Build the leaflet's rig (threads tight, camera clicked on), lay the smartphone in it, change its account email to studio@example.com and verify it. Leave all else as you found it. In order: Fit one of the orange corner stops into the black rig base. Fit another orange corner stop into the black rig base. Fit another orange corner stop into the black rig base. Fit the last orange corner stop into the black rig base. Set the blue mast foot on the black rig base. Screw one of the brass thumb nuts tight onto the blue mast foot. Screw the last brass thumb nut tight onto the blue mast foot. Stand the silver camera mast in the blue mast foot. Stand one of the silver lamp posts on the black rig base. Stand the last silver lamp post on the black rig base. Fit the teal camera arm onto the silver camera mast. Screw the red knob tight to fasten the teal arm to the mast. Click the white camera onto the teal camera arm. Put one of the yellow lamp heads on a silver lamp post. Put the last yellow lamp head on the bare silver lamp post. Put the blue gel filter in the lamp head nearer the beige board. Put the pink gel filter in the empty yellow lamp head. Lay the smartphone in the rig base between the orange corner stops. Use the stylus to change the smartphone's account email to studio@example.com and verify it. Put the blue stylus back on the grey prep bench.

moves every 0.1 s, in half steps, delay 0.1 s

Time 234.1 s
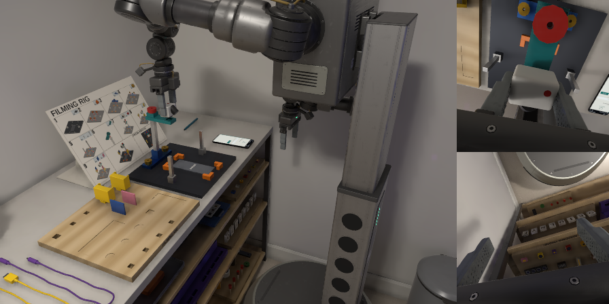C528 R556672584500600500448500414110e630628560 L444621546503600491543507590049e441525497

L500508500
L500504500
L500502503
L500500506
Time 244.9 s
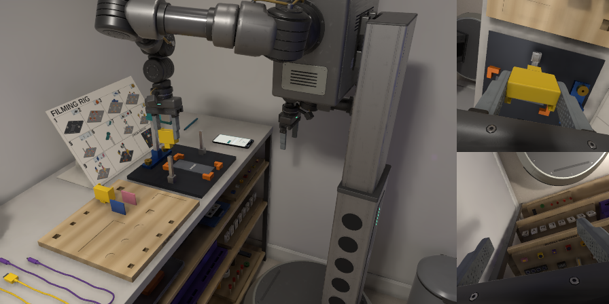C528 R556672584500600500448500414110e630628561 L446631517505599487409509541058e434530475

hold
hold
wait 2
L500502500
L499508499
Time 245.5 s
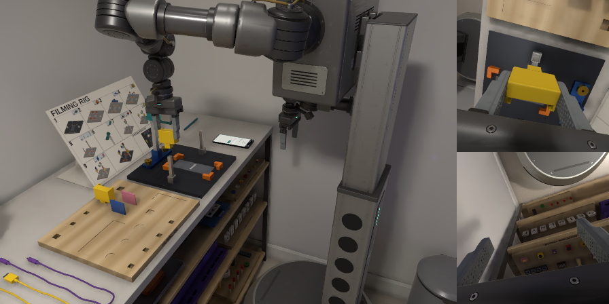C528 R556672584500600500448500414110e630628561 L446631517505599488409509541058e434530475

L499510499
L500512500
L500510500
L500510500
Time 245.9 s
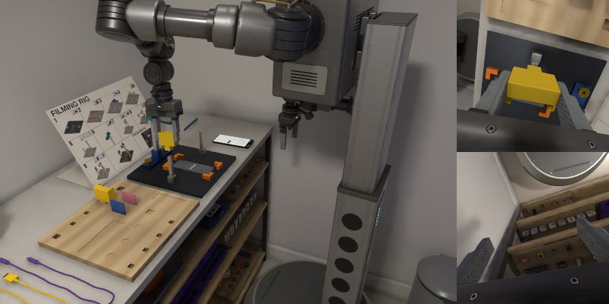C528 R556672584500600500448500414110e630628560 L446633517505599488409509541058e434532475

L500510500
L500512500
L500512500
L500512500
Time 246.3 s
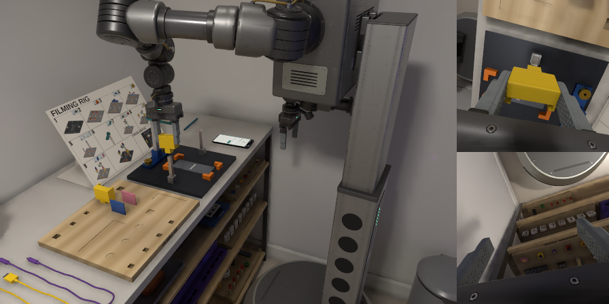C528 R556672584500600500448500414110e630628560 L446636517505599488409509541058e434533476

L500510500503500500500
L500510500
L500510500
L500508500
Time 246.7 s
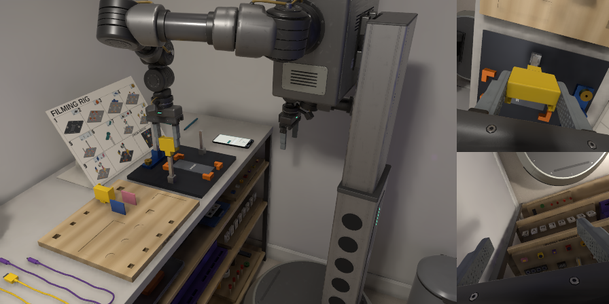C528 R556672584500600500448500414110e630628561 L446638517505599489409509541058e434535475

L501504501
L501502499
L503502494
L503502489
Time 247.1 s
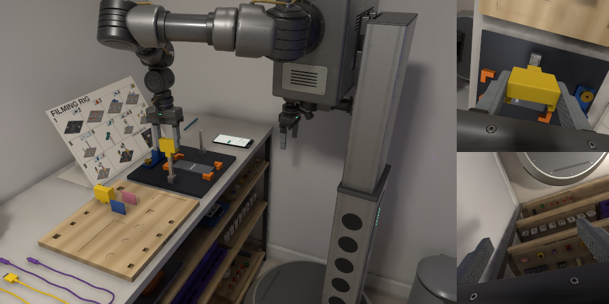C528 R556672584500600500448500414110e630628561 L446639517504599489409509541058e434536476

L504502487
L504502487
L506502489
L506502489
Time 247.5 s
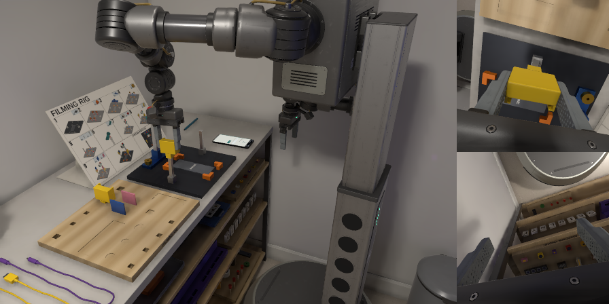C528 R556672584500600500448500415110e630628560 L447639516504599490409508542058e433536473

L506504489499500499500
L504506490503500500500
L503508494507500502500
L503510497508500503500
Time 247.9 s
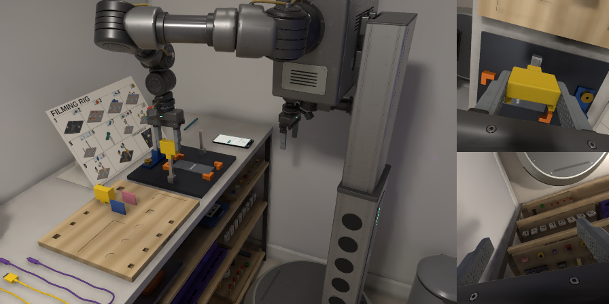C528 R556672585500600500448500415110e630628560 L447640515502600493409505542058e433537471

L500512500508500503500
L500510503507500502500
L499508504506500500500
L500506503
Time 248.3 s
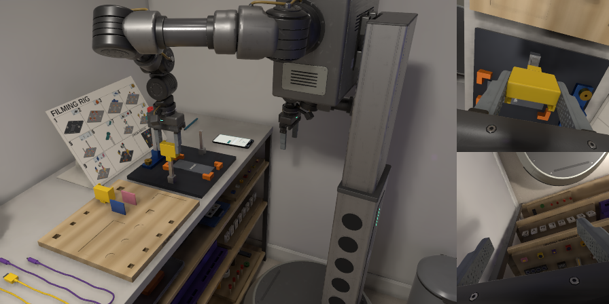C528 R556672584500600500448500414110e630628561 L447642515501600499409501542058e433539467

L500506503
L501504501501500501500
hold
hold
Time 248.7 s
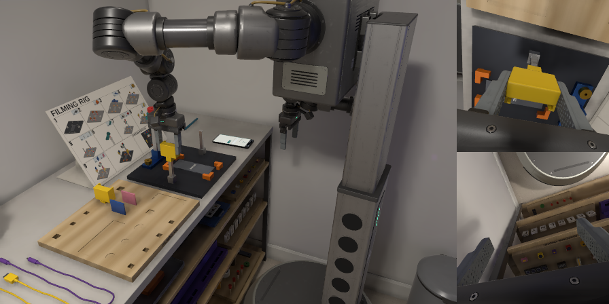C528 R556672584500600500448500414110e630628561 L447643516500600501409500542058e433540466

hold
L500500500
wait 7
L500500500500500500515
hold
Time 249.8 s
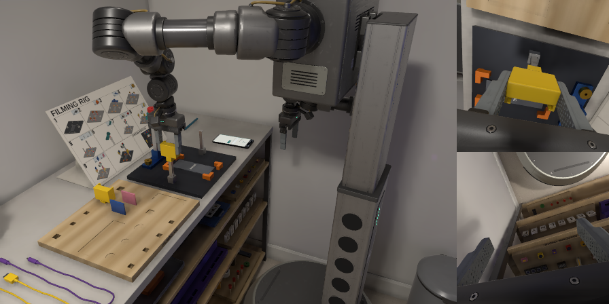C528 R556672584500600500448500414110e630628561 L447643516500600501409500542058e432540466

hold
hold
L500494500
L500476500
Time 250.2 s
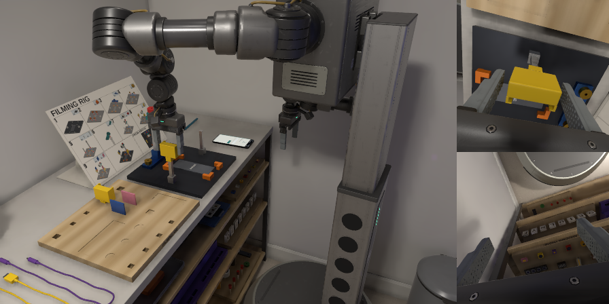C528 R556672584500600500448500414110e630628561 L447643516500600501409500542073e432540466

L501458499
L501446499
L499444499500500500507
L487462493
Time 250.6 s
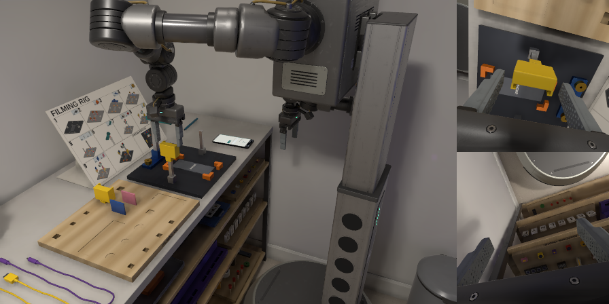C528 R556672584500600500448500414110e630628561 L447633516500600501409500542073e433535465

L471486484
L447508471
L426524460e501508463
L412534452
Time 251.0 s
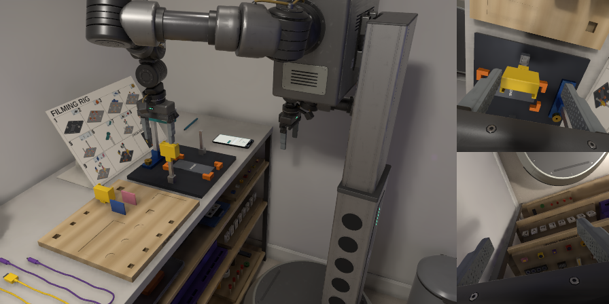C528 R556672584500600500448500414110e630628560 L439631511500600501409500542080e433532459

L403534449
L402536447
L402536447499500501500
L402536447
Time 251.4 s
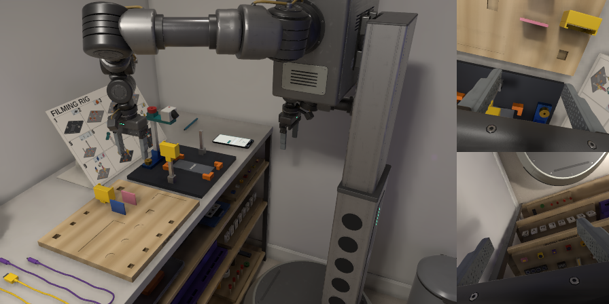C528 R556672584500600500448500414110e630628560 L418639500501600501409500542080e433536451

L405536450
L420540457
L441544468
L468546484
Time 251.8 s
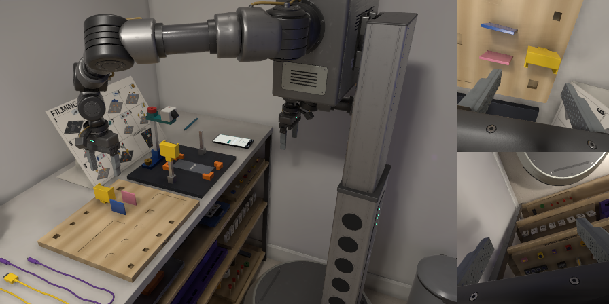C528 R556672584500600500448500414110e630628560 L399647490501600500409500542080e433542451

L487542496
L497526500
hold
hold
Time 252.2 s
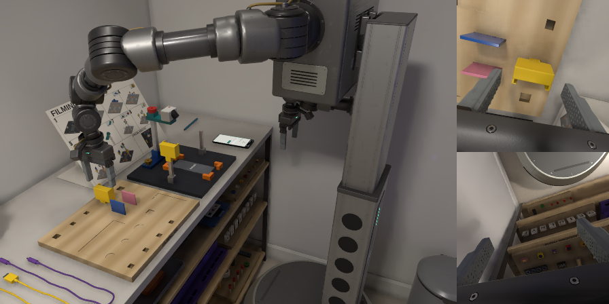C528 R556672584500600500448500414110e630628561 L396655489500600500409500542080e433548454

L500500500
L501516501
L500532503
L500538500
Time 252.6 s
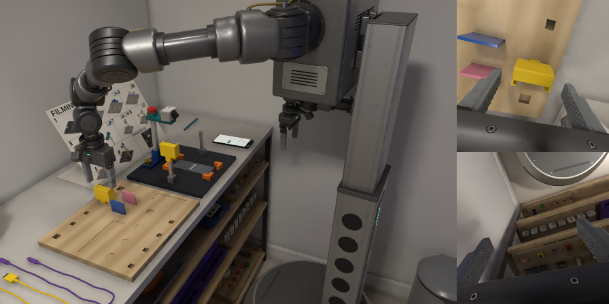C528 R556672584500600500448500414110e630628561 L397657489500600500409500542080e433549455

L500536500
L501534501
L500528500
L500518500
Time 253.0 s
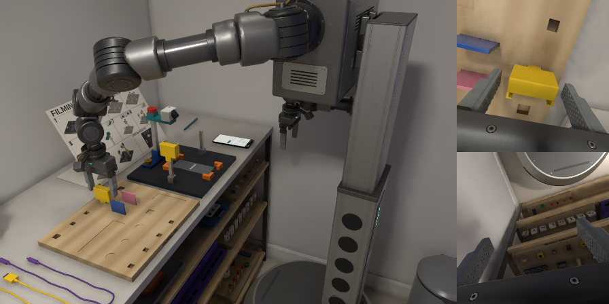C528 R556672584500600500448500414110e630628561 L397664489500600500409500542080e434555457

hold
hold
L501498499500500500460
L501498499500500500460
L500500500500500500460
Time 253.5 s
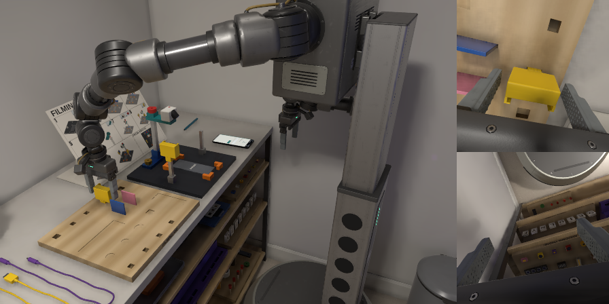C528 R556672584500600500448500414110e630628561 L396666489500600500409500542080e434557458

hold
L501500501500500500460
L501500501500500500490
L500500500500500500490
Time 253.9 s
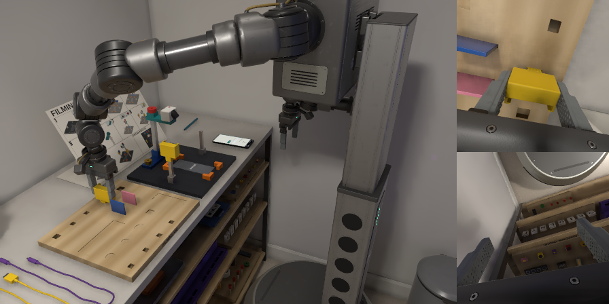C528 R556672584500600500448500414110e630628560 L397666489500600500409500542058e434557458

L500500500500502500490
hold
L500500500500500500500
hold
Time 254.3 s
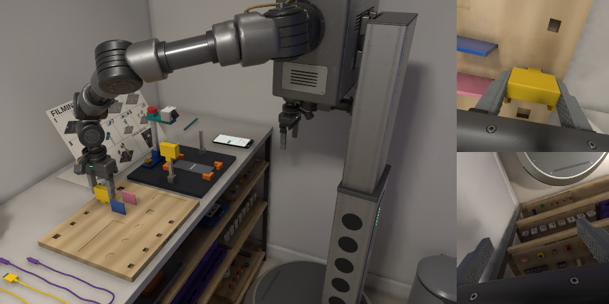C528 R556672584500600500448500414110e630628560 L396666489500600500410500543058e434557458

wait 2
L501480499
L501458499
L501434501500502500500
L506420506500506500500
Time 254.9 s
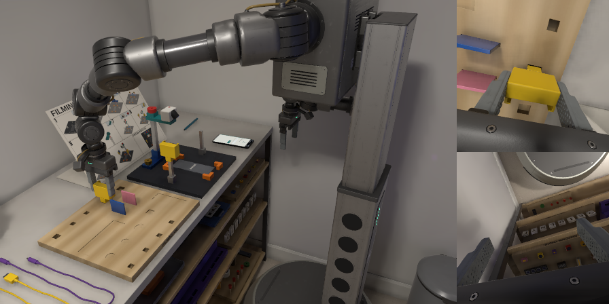C528 R556672584500600500448500414110e630628560 L397662489500600500410500543058e433554456

L517422517499520499500
L531434529499536499500
L546440545497556500500
L558440558496572499500
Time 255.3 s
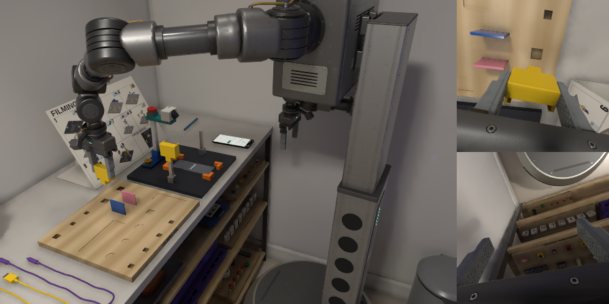C528 R556672584500600500448500414110e630628560 L400646492500600500417500555058e433543453

L565438565496580499500e499456528
L569436569497582500500
L569436569497584500500
L568436571496586501500
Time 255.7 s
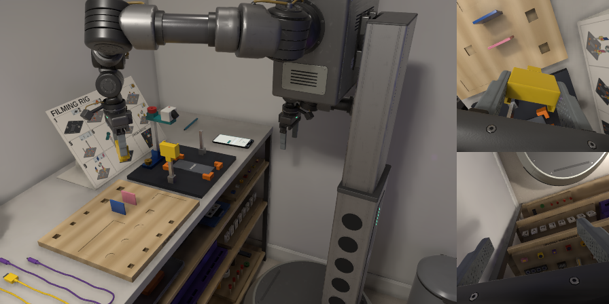C528 R556672584500600500448500414110e630628561 L413633505499600497459502591058e433532458

L568436571497584503500
L567436569499582501500
L568436568499584501500e519440557
L569436569497586503500
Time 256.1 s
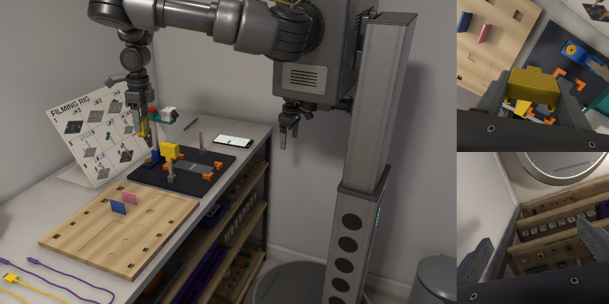C528 R556672584500600500448500414110e630628561 L428619520495600497521504598058e435521468

L571436571499586504500
L569436572500584503500
L567436569501582501500
L568436571501584501500e537444550
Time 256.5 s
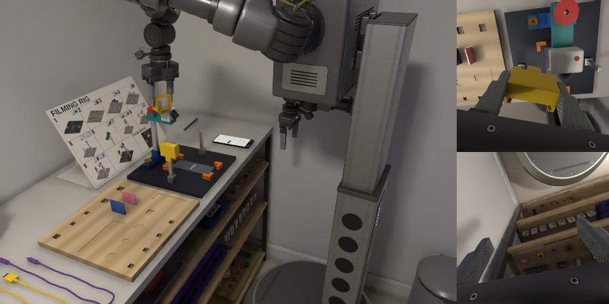C528 R556672584500600500448500414110e630628561 L443606535491600500575506566058e440509481

L571438571501586501500e540444550
L571442571503584503500e540452547
L567462566503578503500e534470545
L560486562503572503500e529488547
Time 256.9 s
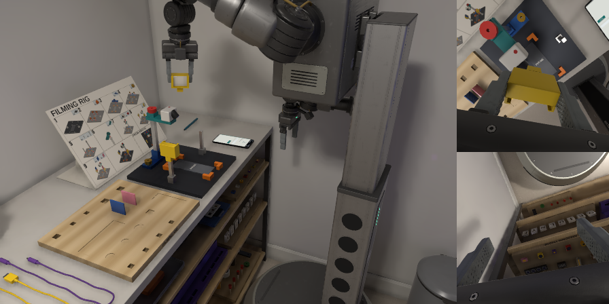C528 R556672584500600500448500414110e630628561 L457593550492599507599508510058e448497491

L547522549503558500500e513514546
L536554537503546500500e502534545
L521576522501528499500e494550539
L512584513501516499500
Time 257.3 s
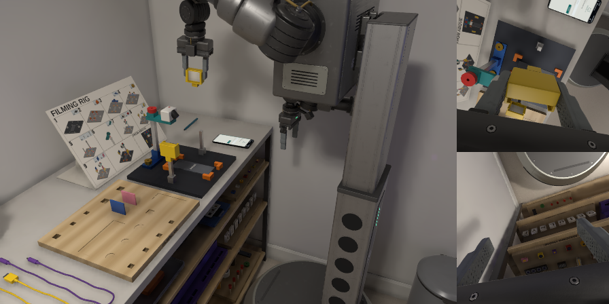C528 R556672584500600500448500414110e630628561 L468596561494599511593509466058e452499502

L506586506500508500500
L503588503
L500586500
L501584499
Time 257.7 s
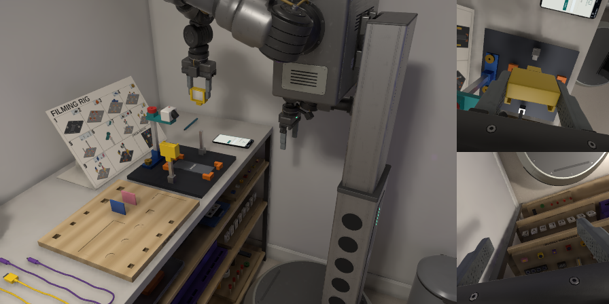C528 R556672584500600500448500414110e630628561 L470615563496599512590509458058e450512508

L500570500
L499552499
L500526500
hold
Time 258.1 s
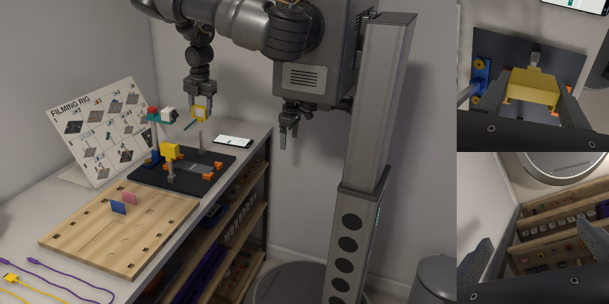C528 R556672584500600500448500414110e630628561 L470630563496599512591509458058e448525512

hold
hold
L499500499
L499504499
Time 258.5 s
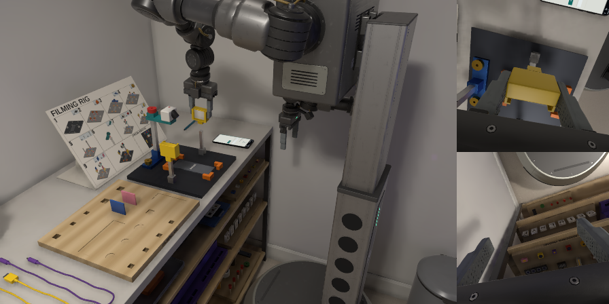C528 R556672584500600500448500414110e630628561 L470631563496599512591509458058e448525512

L500510500
L500512500
L500512500
L500510500
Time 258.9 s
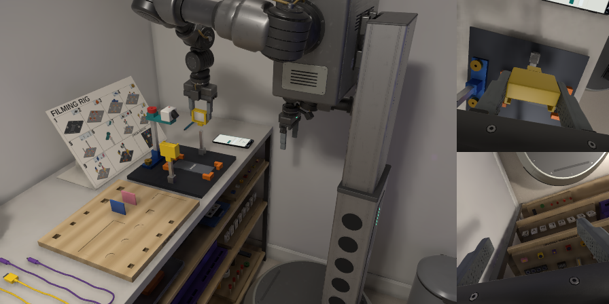C528 R556672584500600500448500414110e630628560 L470633563496599512591509458058e448527512

L500510500
L501510499
L501510499
L500512500
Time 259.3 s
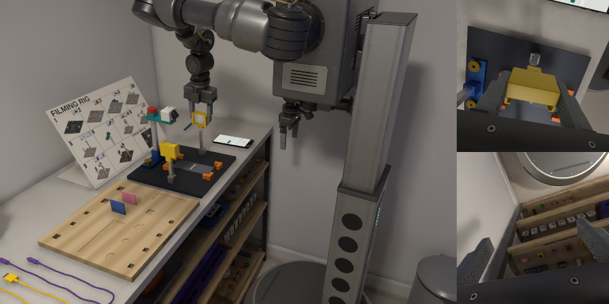C528 R556672584500600500448500414110e630628560 L470635563496599512591509459058e448529512

L500512500
L500510500
L500510500
L500508500e500500500
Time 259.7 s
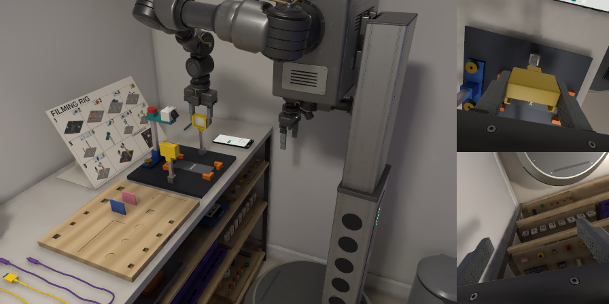C528 R556672584500600500448500414110e630628560 L470638563496599512591509458058e448531513

L500506500e500498500
L500504500
L499502504
L496502507
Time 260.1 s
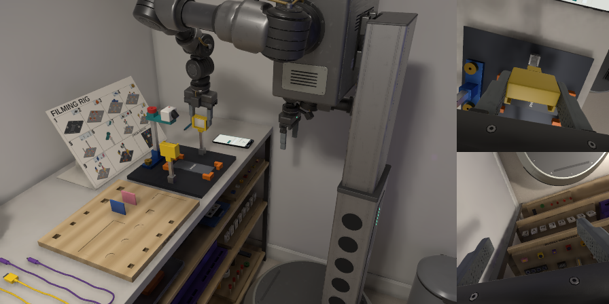C528 R556672584500600500448500414110e630628561 L470639563495599512591509458058e448531513

L496502510
L496502510
L496502510
L496500510
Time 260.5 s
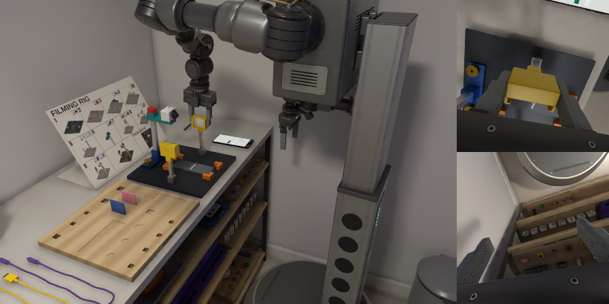C528 R556672584500600500448500414110e630628561 L469639565496599511591509458058e449532514

L496502510
L497504508500500500500
L497506506496500499500
L499510501492500497500
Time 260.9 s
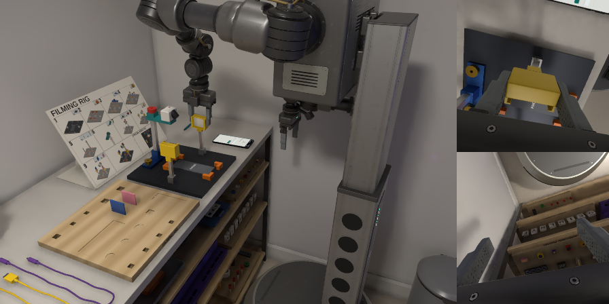C528 R557672584500600500448500414110e630628561 L469640565497600509591507458058e450532515

L500510500490500496500
L500510497490500496500
L501508496493500498500
L503506494494500500500
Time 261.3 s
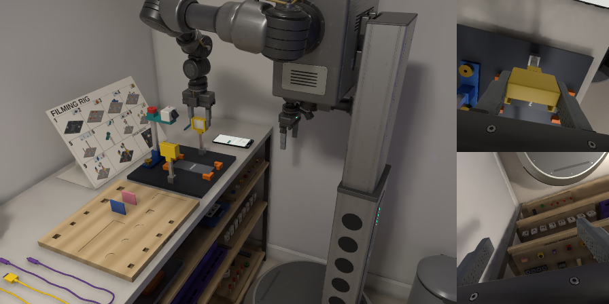C528 R556672584500600500448500415110e630628561 L469642565500600502591501458058e451534518

L501504496
L499504499
L500504500
hold
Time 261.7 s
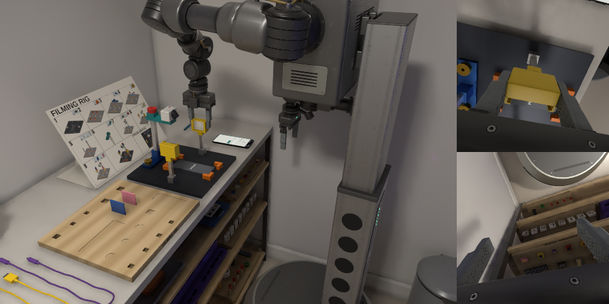C528 R556672584500600500448500414110e630628561 L469643564500600500591500458058e452535519

hold
hold
L500500500
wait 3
L500500500500500500515
hold
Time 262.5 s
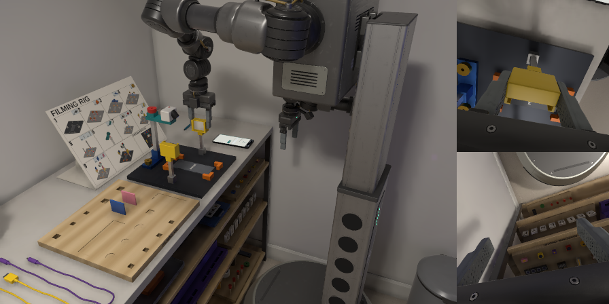C528 R556672584500600500448500414110e630628561 L469643564500600500591500458058e452535519

hold
hold
L500492500
L501472499
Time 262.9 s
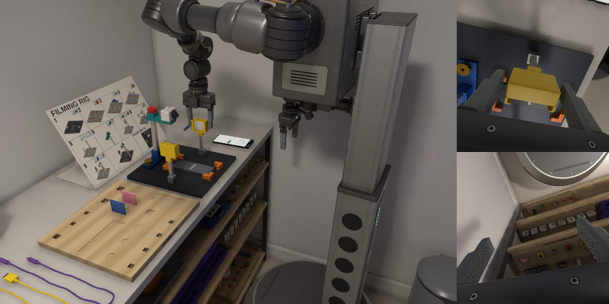C528 R556672584500600500448500414110e630628561 L469643564500600500591500458073e452535519

L501450499
L501436499
L499424499
L500404500
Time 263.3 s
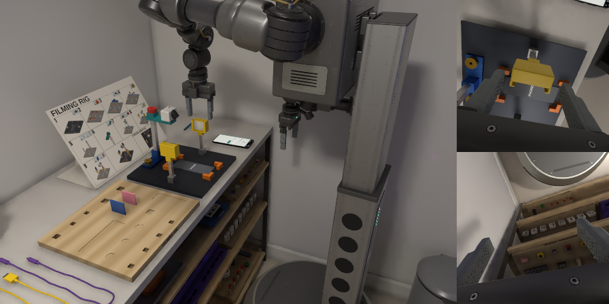C528 R556672584500600500448500414110e630628561 L469631564500600500591500458073e452528517

L497392497
L495390491500496500500
L489404480500490500460
L478434463499482499460e492448452
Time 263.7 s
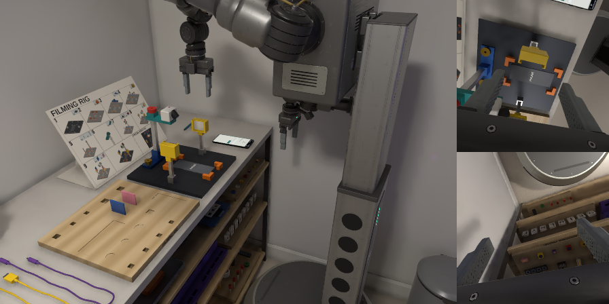C528 R556672584500600500448500414110e630628560 L468609563500600500592501460073e452512512

L467470446499474499460
L453504428500464500500
L444532415500458500469
L440546408500456500500
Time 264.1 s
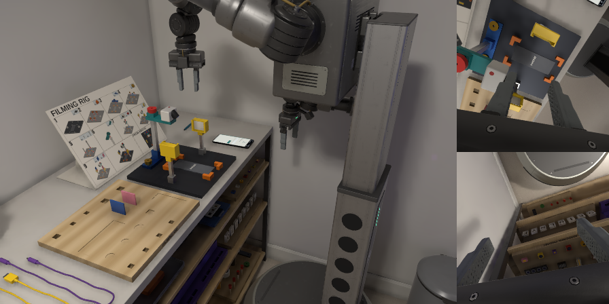C528 R556672584500600500448500414110e630628560 L461604550500600500598500481035e448506499

L441550407500456500500
L444550407500454500500
L445550408500454500500e472534416
L444550410499456499500
